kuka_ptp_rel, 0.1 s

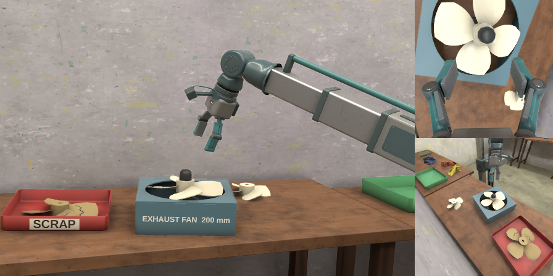R joints 53 108 125 125 0 -84 122, 516 -608 232, 25 -32 -91, 5 -94 35, 70. Torso joints 565. Base. Camera 1110 935 524, -36 -92 -17, -93 36 4

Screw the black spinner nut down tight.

; hold
